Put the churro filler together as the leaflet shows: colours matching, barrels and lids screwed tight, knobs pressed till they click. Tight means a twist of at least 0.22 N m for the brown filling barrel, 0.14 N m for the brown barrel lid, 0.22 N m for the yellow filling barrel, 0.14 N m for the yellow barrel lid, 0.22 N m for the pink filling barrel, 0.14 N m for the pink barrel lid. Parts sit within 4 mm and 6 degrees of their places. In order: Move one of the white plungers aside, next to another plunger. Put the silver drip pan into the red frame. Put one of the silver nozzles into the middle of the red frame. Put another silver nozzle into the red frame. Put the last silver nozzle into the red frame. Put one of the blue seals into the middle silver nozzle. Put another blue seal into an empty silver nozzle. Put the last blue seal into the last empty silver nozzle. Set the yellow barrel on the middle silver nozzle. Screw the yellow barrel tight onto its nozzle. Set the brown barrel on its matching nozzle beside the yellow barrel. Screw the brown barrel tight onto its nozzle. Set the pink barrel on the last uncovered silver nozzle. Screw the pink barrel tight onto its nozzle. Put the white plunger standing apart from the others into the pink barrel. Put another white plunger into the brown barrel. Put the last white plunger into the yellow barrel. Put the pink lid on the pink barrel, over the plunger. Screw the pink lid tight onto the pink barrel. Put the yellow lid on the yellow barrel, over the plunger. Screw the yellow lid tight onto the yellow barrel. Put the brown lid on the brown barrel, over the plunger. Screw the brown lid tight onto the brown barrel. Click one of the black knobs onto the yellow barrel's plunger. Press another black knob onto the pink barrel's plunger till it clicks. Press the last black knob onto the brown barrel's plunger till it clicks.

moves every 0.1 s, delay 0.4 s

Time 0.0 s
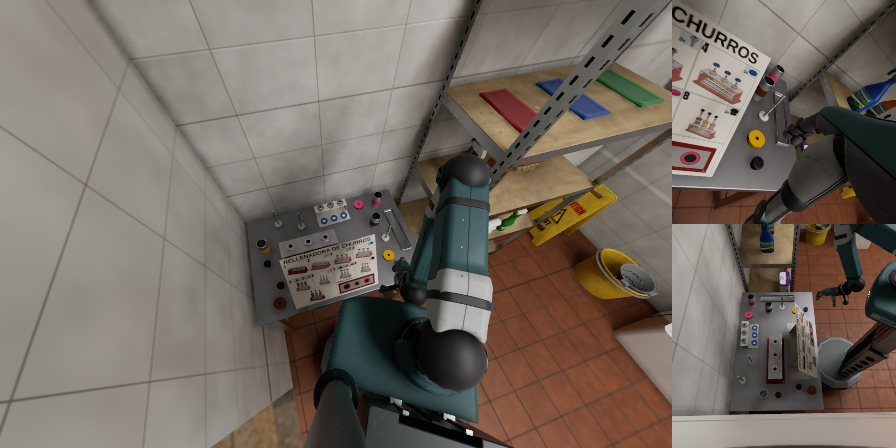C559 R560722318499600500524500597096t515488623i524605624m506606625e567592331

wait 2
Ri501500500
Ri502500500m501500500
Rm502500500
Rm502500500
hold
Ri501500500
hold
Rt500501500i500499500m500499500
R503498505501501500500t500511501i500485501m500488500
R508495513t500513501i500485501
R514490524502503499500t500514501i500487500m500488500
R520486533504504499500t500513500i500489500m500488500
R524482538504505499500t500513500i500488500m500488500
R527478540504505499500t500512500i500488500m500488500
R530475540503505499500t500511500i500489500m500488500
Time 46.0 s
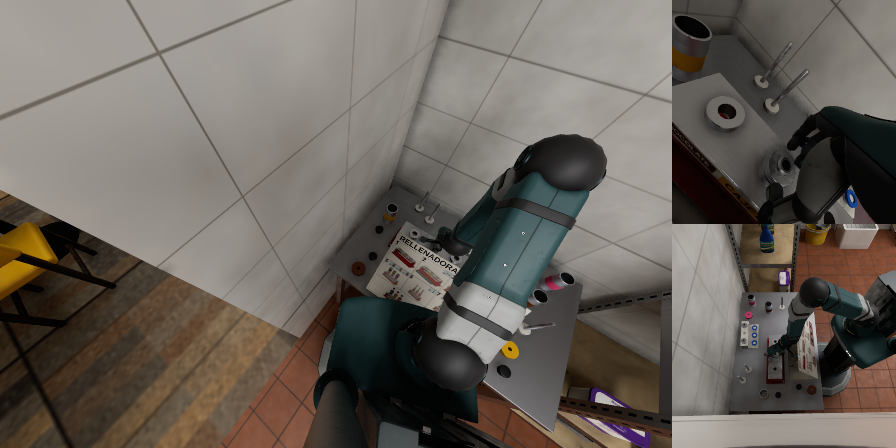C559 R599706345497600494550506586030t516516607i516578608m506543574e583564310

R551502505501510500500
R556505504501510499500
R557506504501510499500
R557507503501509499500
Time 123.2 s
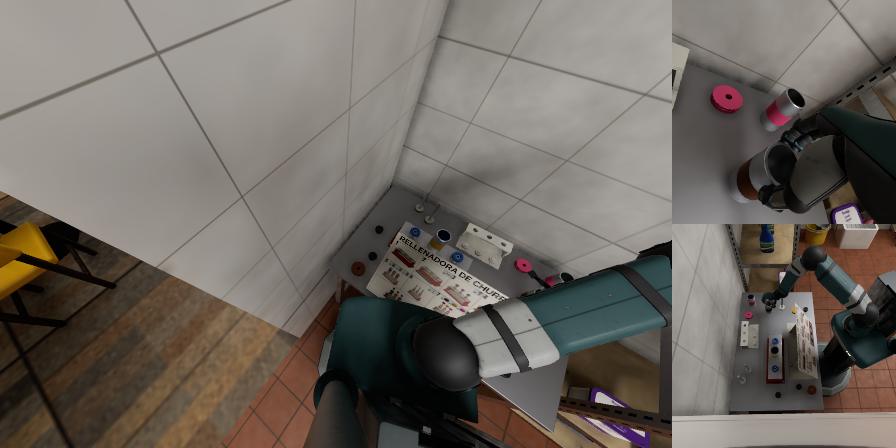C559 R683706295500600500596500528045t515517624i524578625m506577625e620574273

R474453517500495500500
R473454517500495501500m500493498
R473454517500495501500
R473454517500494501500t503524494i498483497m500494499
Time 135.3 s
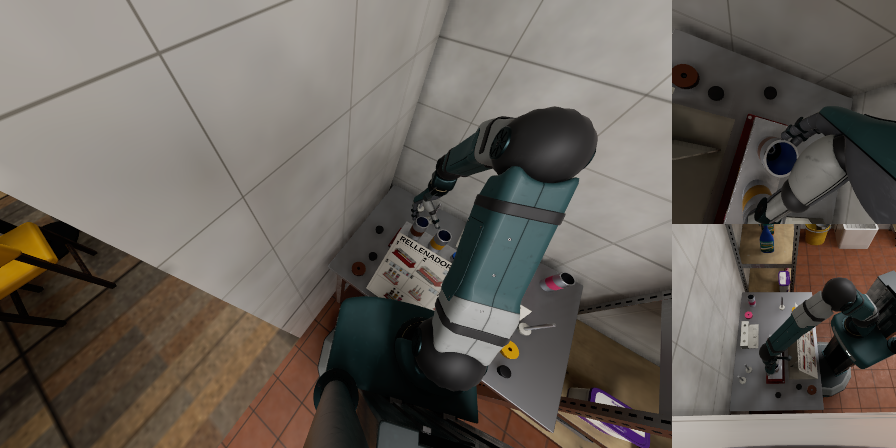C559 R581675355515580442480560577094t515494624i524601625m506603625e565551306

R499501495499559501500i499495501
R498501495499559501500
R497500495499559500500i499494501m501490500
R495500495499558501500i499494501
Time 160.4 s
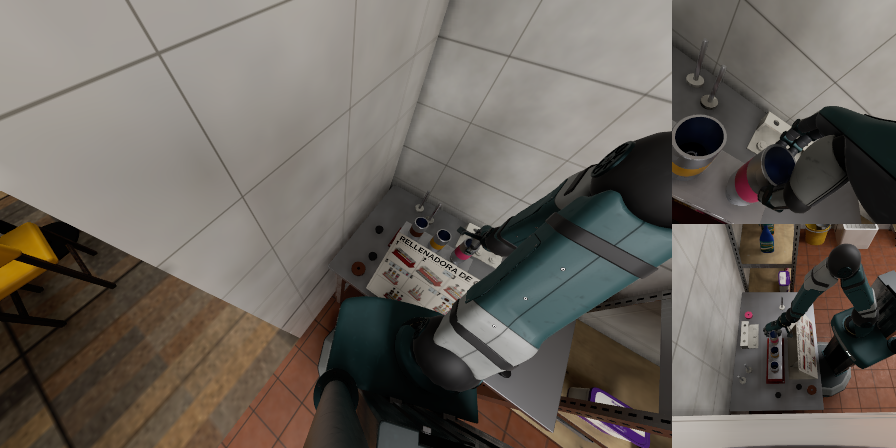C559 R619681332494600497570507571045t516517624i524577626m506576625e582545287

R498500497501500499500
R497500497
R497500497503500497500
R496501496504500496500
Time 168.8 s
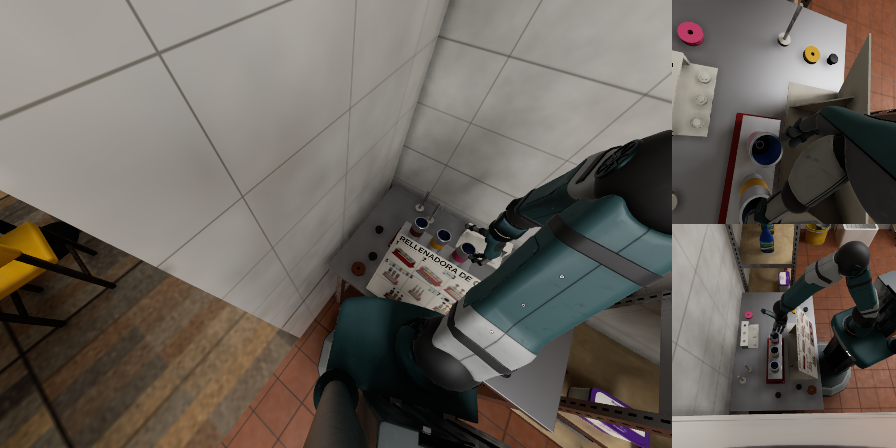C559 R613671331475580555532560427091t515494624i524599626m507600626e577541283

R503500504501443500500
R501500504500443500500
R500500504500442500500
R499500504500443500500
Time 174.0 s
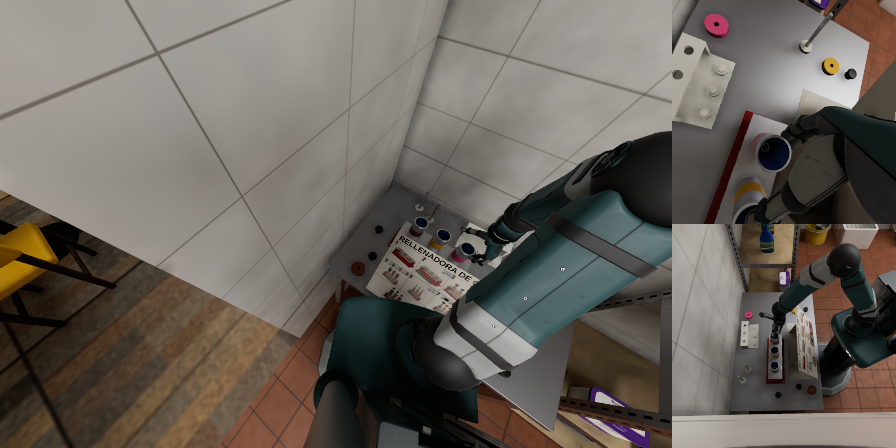C559 R614676333477580556531560427091t515494624i525601625m506597625e580544287

R498499500500523500500m500499500
R496497494500508500500i499493501m500500499
R498494492500490500500m500505500
R502493493501476500500i500498500m500506500
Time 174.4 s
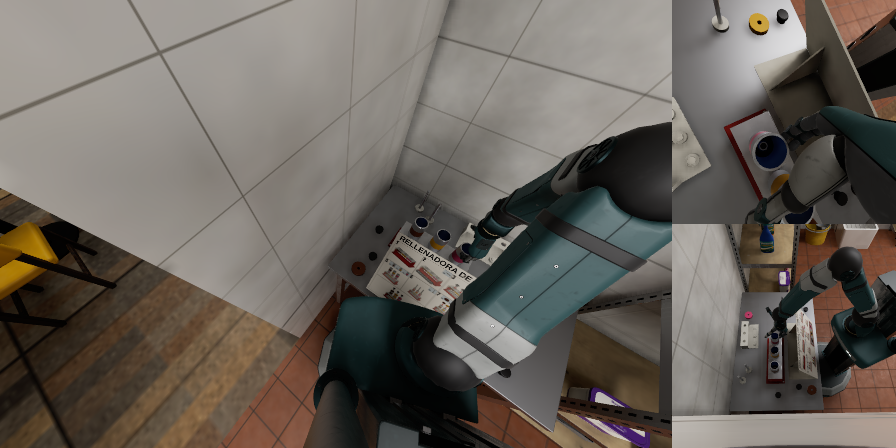C559 R615676334523580555469560426089t515494624i524601625m506594626e578544289

R506495494500463500500i501504499m500505500
R508498495500455500500i501505499
R509502497500452500500i501505499
R508506499500456500500m500501500
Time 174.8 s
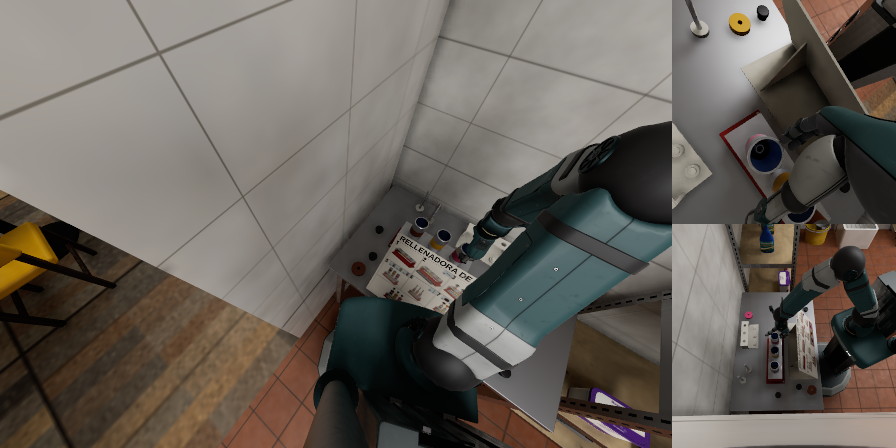C559 R614674332518580557476560424087t515494624i523594626m507597626e577542286

R506505501500472500500i500501500
hold
hold
hold
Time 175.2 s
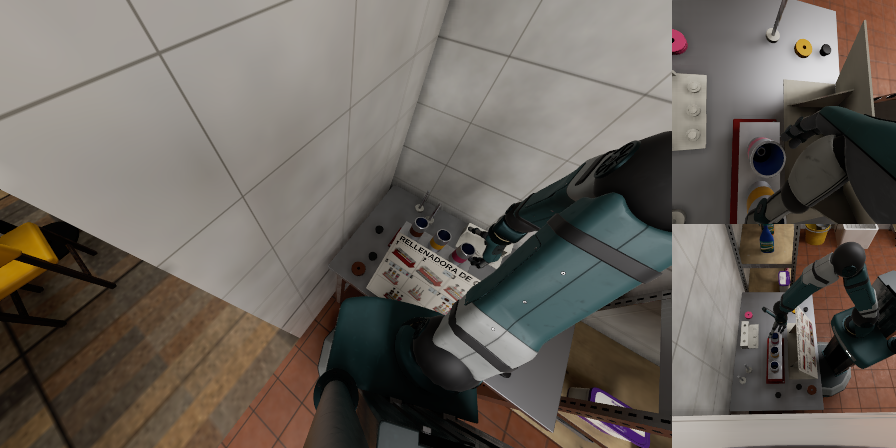C559 R616674330484580558521560423091t515494624i524599625m507599625e579542284

R500516500500496500500
R501531500500493500500
R501536501500495500500
R501529501
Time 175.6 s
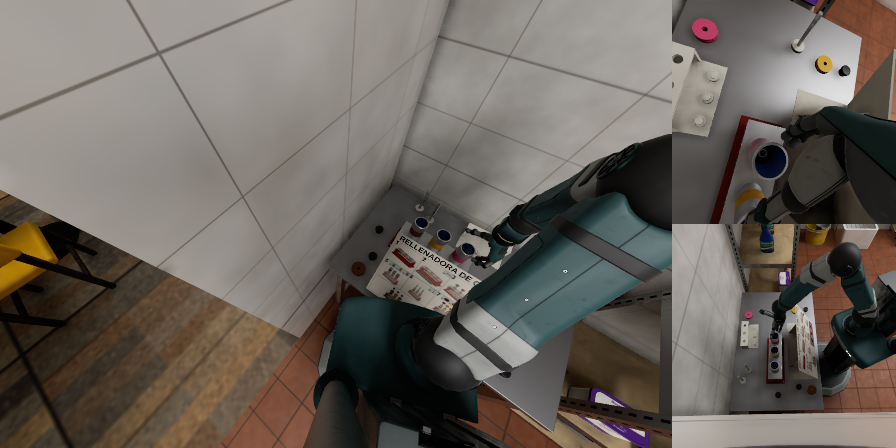C559 R617675330475580554533560427091t515494624i524600625m507600626e581544285

R500516499
R500506499
hold
hold
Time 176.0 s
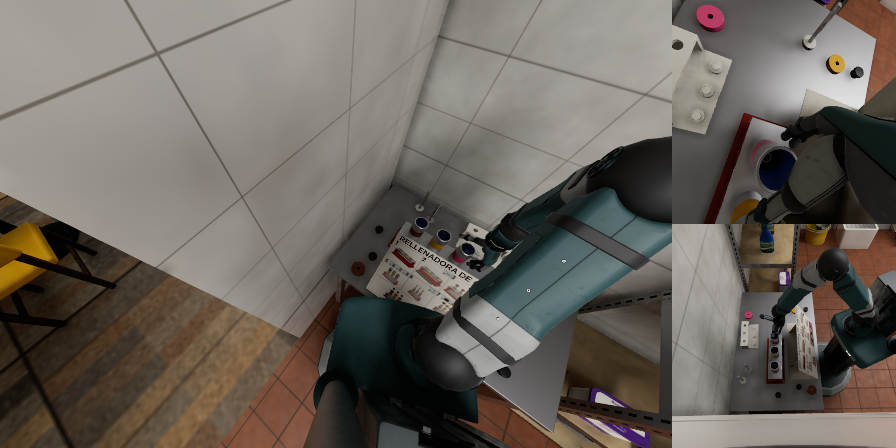C559 R617688330471580553538560430091t515494624i524600625m507600626e588551291

Rt500505500i500495500m500496500
hold
Rt500504500i500495500m500496500
Rt500504500i500495500m500495500
Rt500504500i500495500
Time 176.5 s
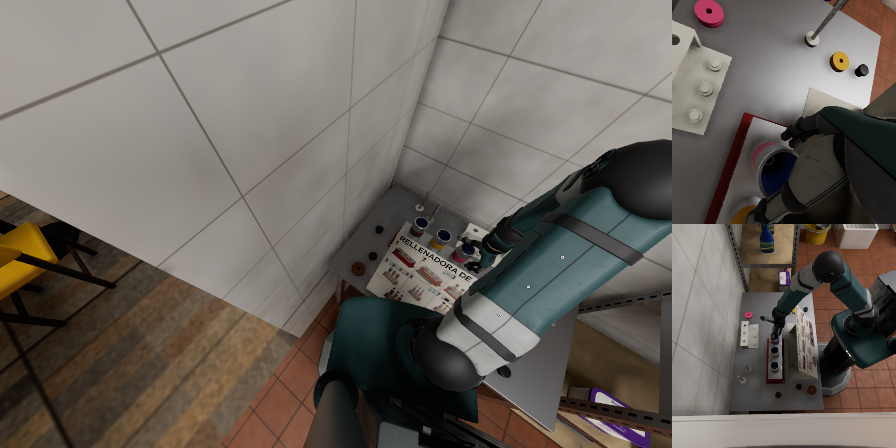C559 R617690330471580553538560430089t515495625i524598625m507599626e589552292

Rt500504500i500495500m500495500
Rt500504500i500495500m500495500
Rt500504500i500495500m500495500
Rt500504500i501500500m500495500
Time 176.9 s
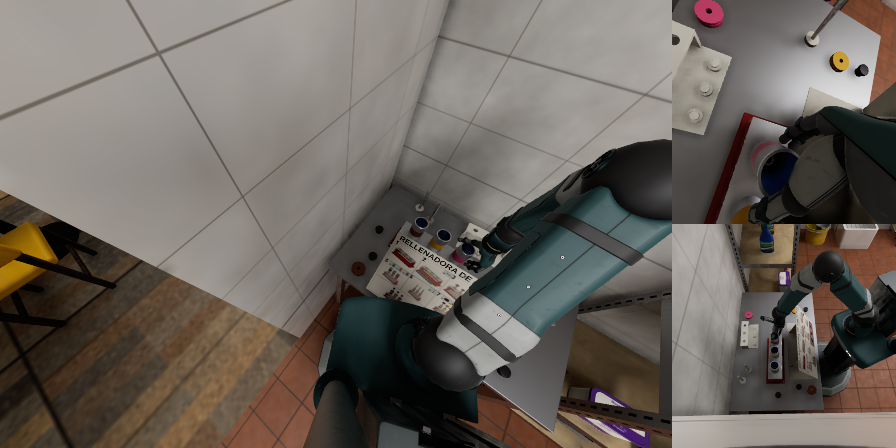C559 R617690330471580553538560430076t515501625i524591625m506593626e589552292

Rt500504500i500501500m500495500
Rt500502500i500498500m500499500
Rt500510500i499493500m500495499
Rt500518499i499489500m500491498
Rt501521498i499489500m500489498
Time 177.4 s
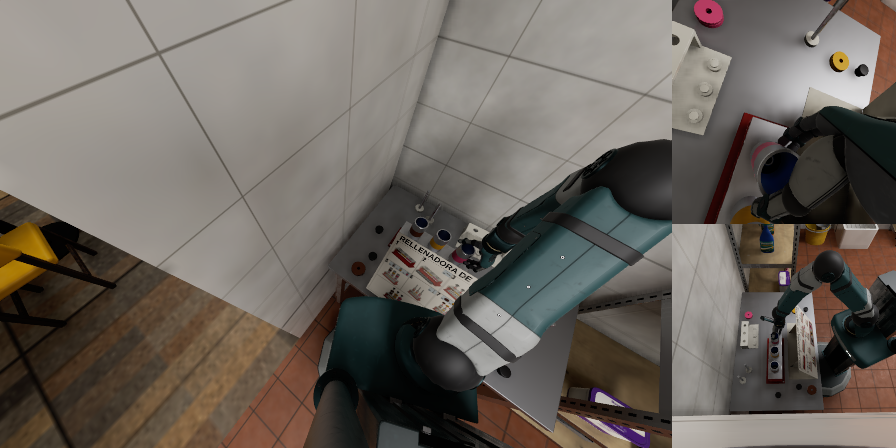C559 R617690330471580553538560430066t516506625i524587625m506587626e589552292

R499500500500501500500t501522498i499488499m500487498
R499500500500508500500
R498500499500516500500
R497500499500525500500
R496500499500531500500
R496500499500533500500
R496500500500534500500t506521498m498486498
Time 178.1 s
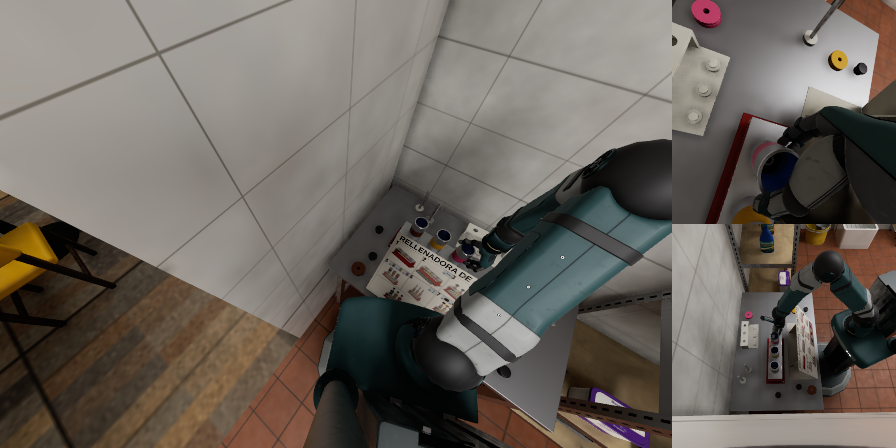C559 R617689330475580555533560427064t514508624i524586625m507587625e588552292

R496500500500535500500t509521498
R496500500500534500500
R497500501501529499500t513521499i497490500
R500501501501523499500
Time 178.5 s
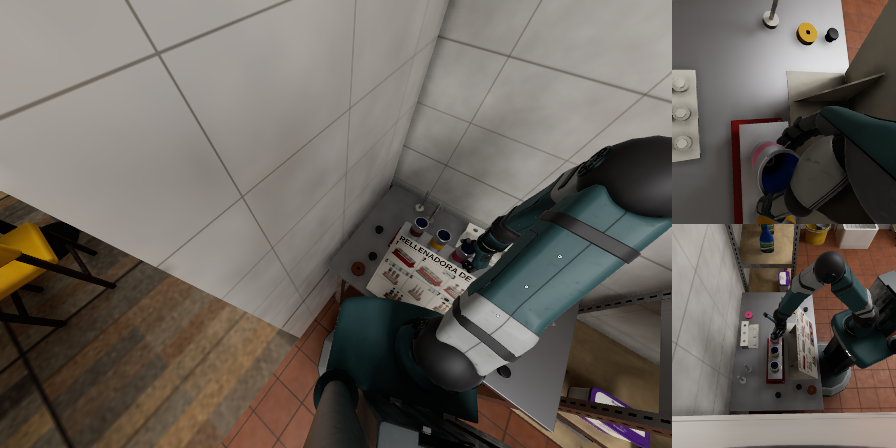C559 R617689330499580560500560420063t510509624i525585625m508588625e586551293

R502501500501515499500t516521498i497490500m499491499
Rt519521498
hold
hold
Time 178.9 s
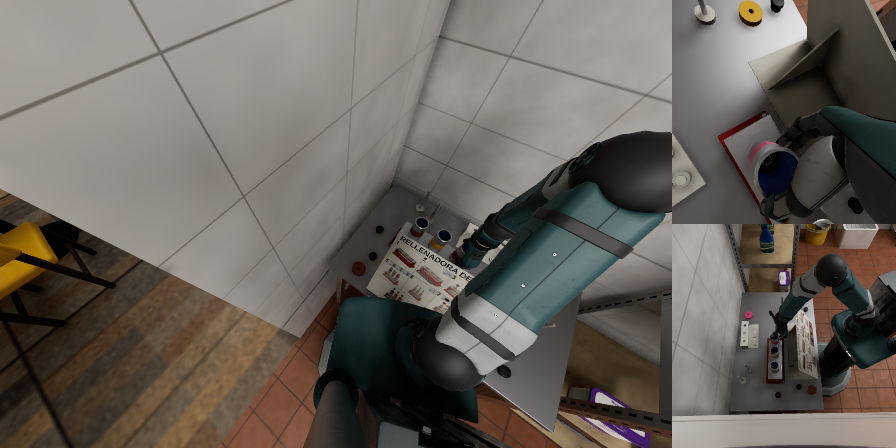C559 R616689330524580555468560427060t507509624i526584625m506584625e585551295

R504498499t511510501i498495500m500496500
R504493499t499500500i500499500m501500500
R504482499t500497500i500502500m500502500
R503470499t500495500i501503500m500504500
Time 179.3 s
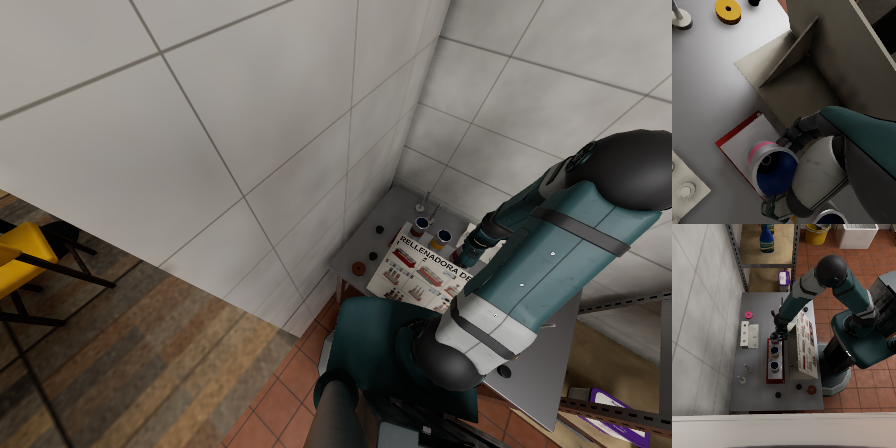C559 R616689330528580552462559429059t507510624i525584625m506582625e584551295

R504461497500502500500t502490500i500510500m500510500
R508460493498504502500t505489500i499511500m501514500
R522476481495508505500t506492500m501509500
R534497469492513507500t505496500i499503500
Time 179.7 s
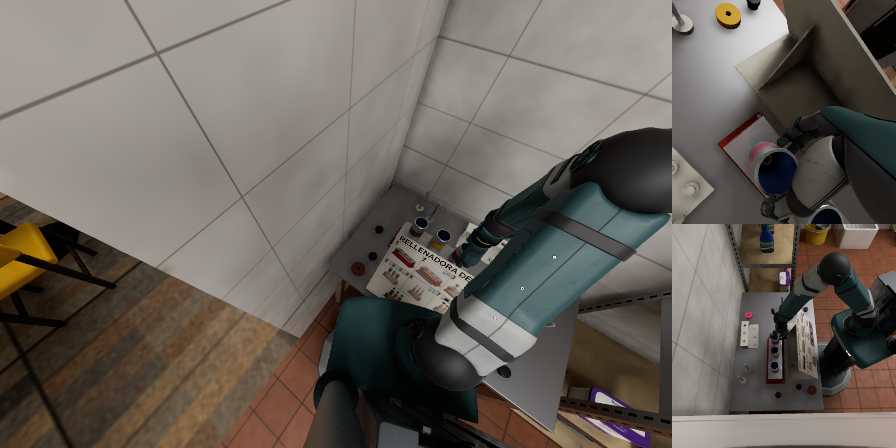C559 R616684330529580552461560430062t507509624i525586625m506585625e582549293

R540509462491515509500t504499500
R540511462492516510500
R540511462492516510500
R540511462493516510500
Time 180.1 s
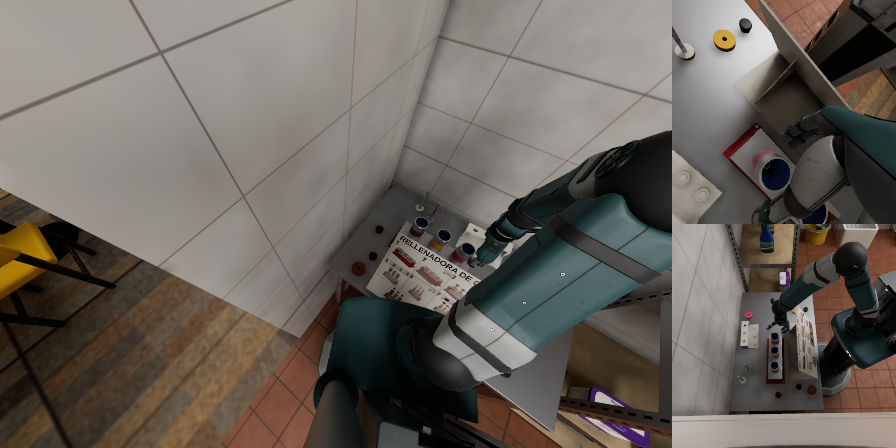C559 R624672322530585544450553431085t512497624i524597625m506597625e582543284

R540512463493515510500
R539512464494514511500
R538513465494514511500
R537514466495513510500
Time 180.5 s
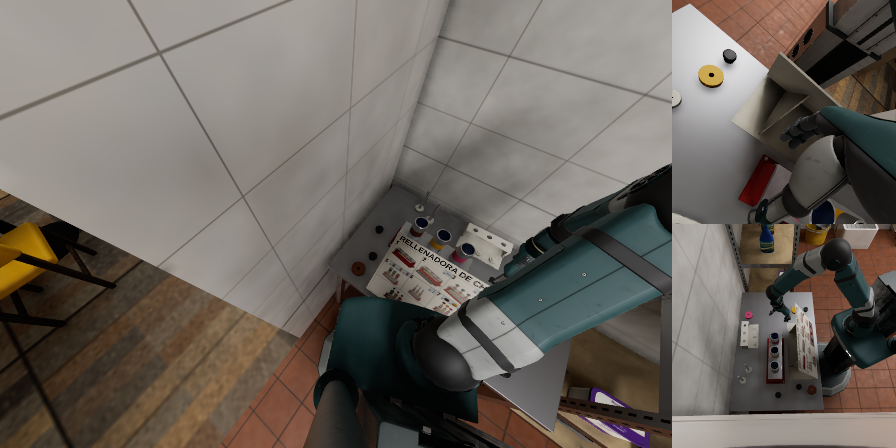C559 R641677305525593528429537440085t515497624i524597626m506597625e596551280

R536515467496512510500
R534515468496511509500
R533516470497510509500
R531515472497509509500
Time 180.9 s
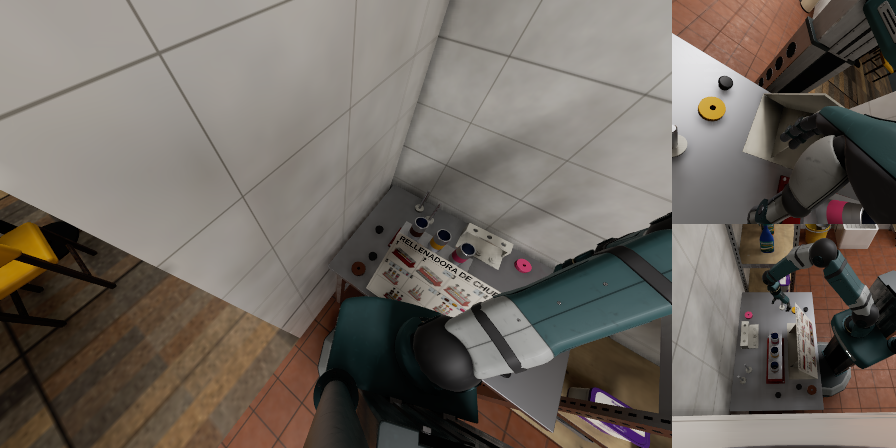C559 R657682289513598516414520453085t515497624i524597626m506597625e612564275

R525513477498507507500
R518510483499505505500
R509505492
R503502498
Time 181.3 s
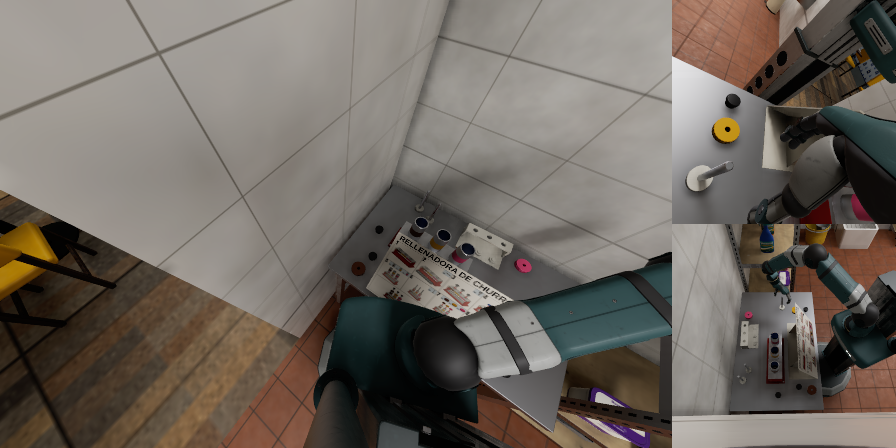C559 R669688277503599511407506464085t515497624i524597626m506597625e622577270

hold
hold
hold
hold
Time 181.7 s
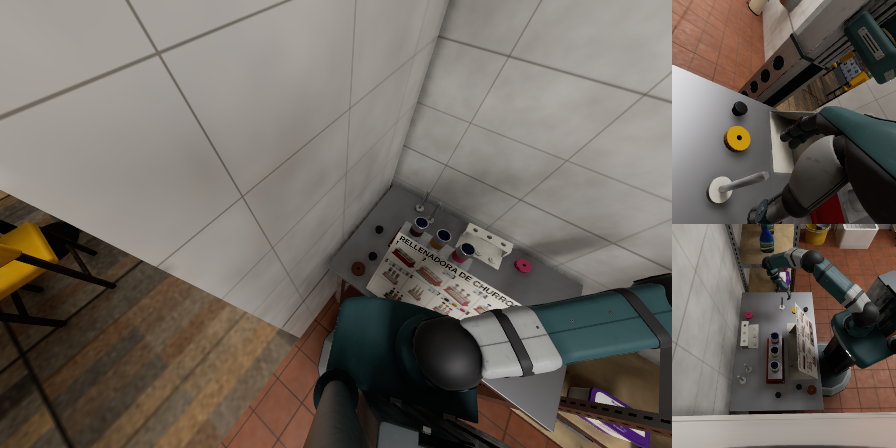C559 R675691270497599510405500470085t515497624i524597626m506597625e629591265

R501507501t500513500i500489500m500488500
R503515502
R502521502t500513500i500490500m500488500
R501522501t500512500i500489500m500488500
R500523500t500505500i500489500m500489500
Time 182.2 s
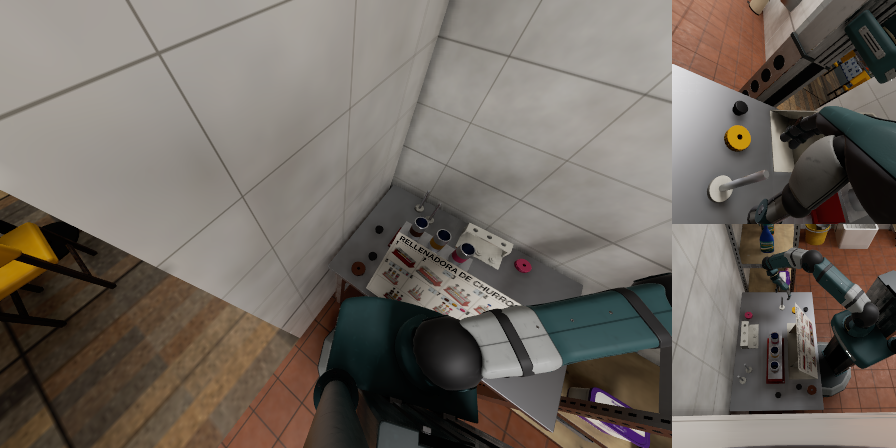C559 R675691270497599510405500470085t515497624i524597626m506597625e629591265

R500523500t500503500i500495500m500495500
R500521500t500503500i500496500m500497500
R500517500
R500510500t500501500
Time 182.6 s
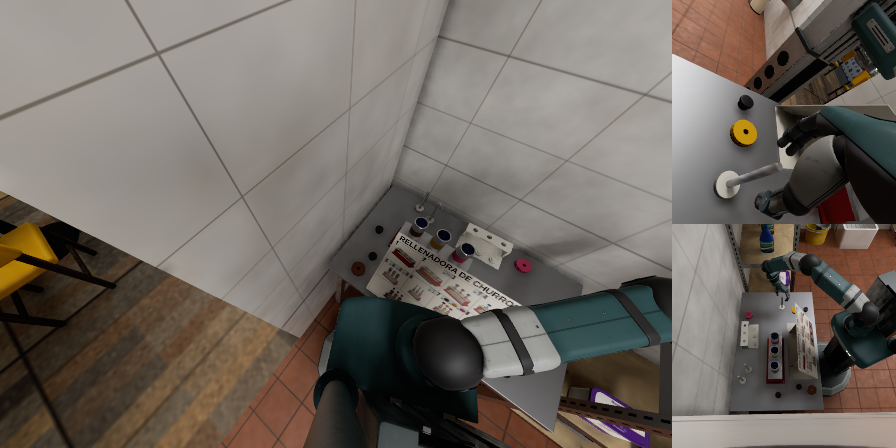C559 R675699271497599510405500470056t515512624i524584626m506582625e630597266

R500503500t501505499i500496499m500497499
Rt500501500i500499500m500499500
Rm500501500
Rt500503500i500496500m500496500
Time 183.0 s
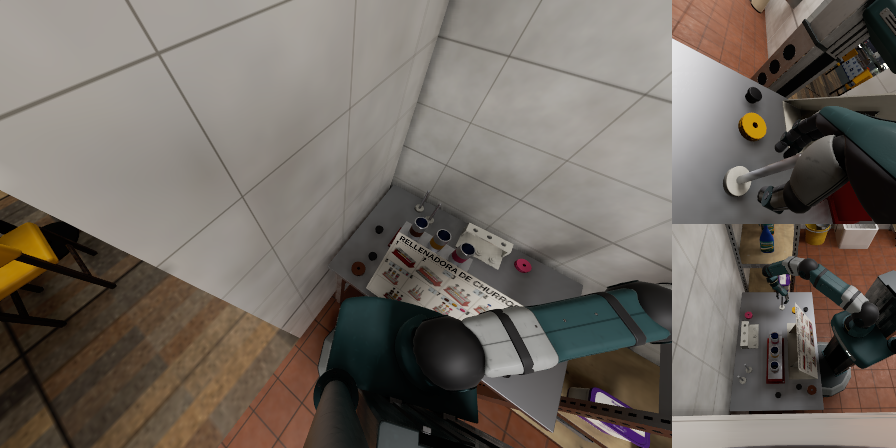C559 R676708271497599510405500470043t515517624i524576626m506575625e632605266

Rt500504500i500494500
Rt500504500i500494500
Rt500504500i500495500m500496500
Ri500494500m500496501
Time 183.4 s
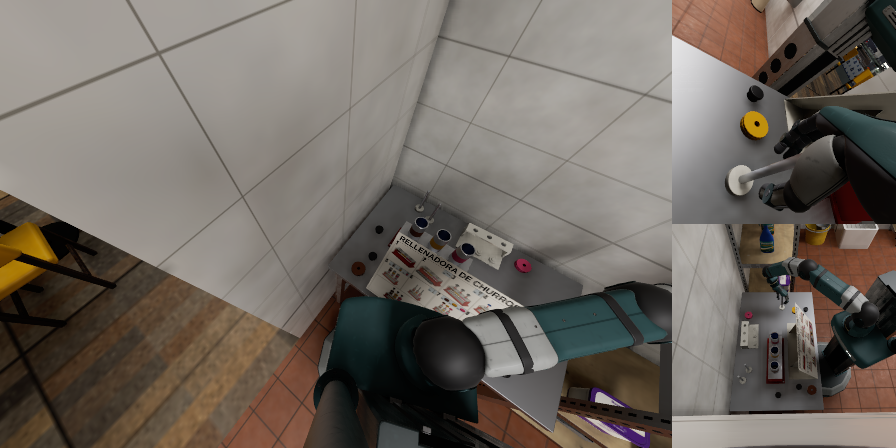C559 R676708271497599510405500470041t515519624i524574626m506574625e632604266

Rt500503500i500494500m500496500
Rt500504500i500494500m500495500
Ri500494500m500495500
Rt500504500i500494500m500495500
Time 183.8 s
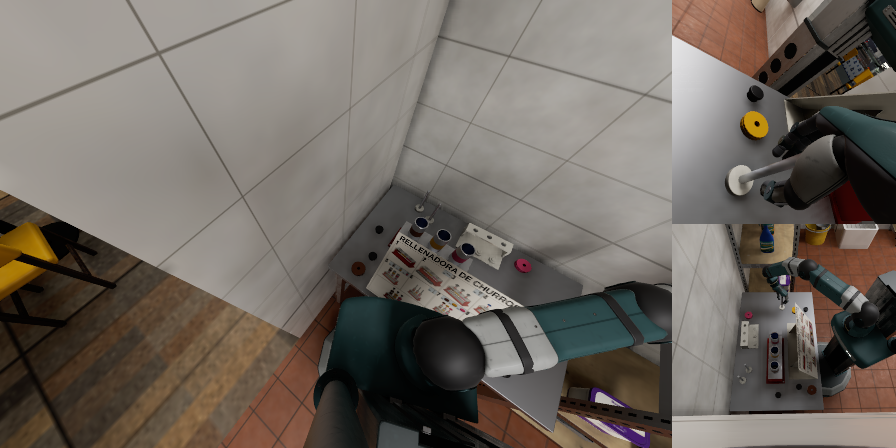C559 R676708271497599510405500470030t515523624i524567626m506569625e632604266

Rt500504500i500494500m500495500
Rt500504500i500494500m500495500
Rt500504500i500494499m500495500
Rt500504500m500495500
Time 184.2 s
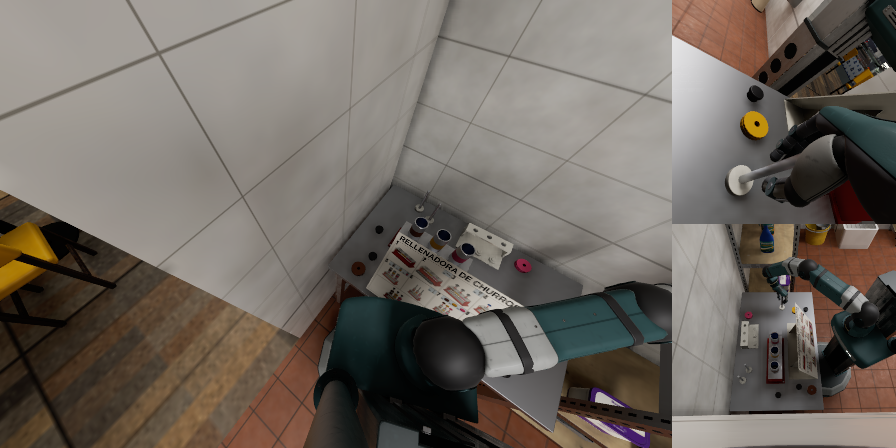C559 R676708271497599510405500470020t515527624i524560626m506563625e632604266

Rt500504500m500495500
Rt499500500i500499500m500495500
Rt500504499i499498500m500499499
Rt501508498i499496499m500498498
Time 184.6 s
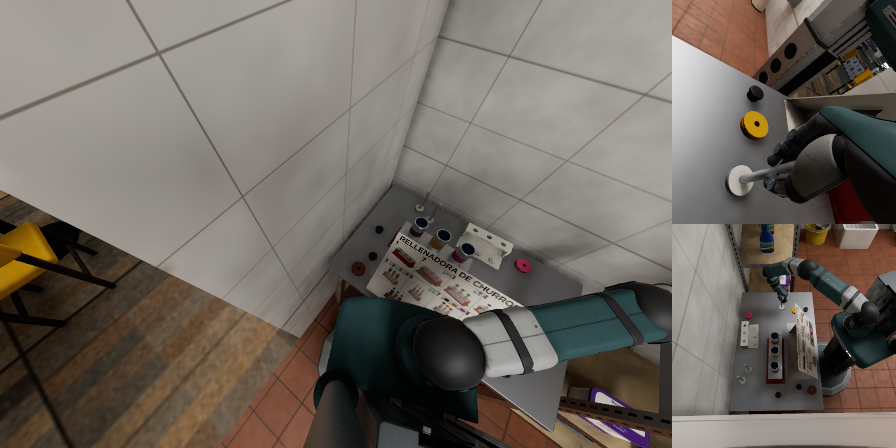C559 R676708271497599510405500470008t516532624i524552626m506556625e632604266

Rt500506498i499498499m500499498
R500499500t500506498
R500490500m499497498
R498479501t501506499i499496499m499496499
